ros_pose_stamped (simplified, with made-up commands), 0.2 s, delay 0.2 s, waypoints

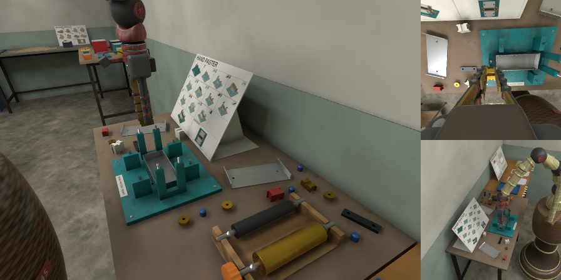R 327 419 157, -1 0 -100, 39 -92 -1, 20. Base. Camera 484 -253 433, 5 87 -49, 100 -7 -3
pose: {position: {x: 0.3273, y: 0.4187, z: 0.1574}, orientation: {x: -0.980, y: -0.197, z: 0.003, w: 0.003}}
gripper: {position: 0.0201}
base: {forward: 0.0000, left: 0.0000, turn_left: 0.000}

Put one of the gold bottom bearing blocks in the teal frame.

pose: {position: {x: 0.3272, y: 0.4180, z: 0.1515}, orientation: {x: -0.980, y: -0.197, z: 0.003, w: 0.002}}
gripper: {position: 0.0095}
base: {forward: 0.0006, left: -0.0001, turn_left: 0.000}
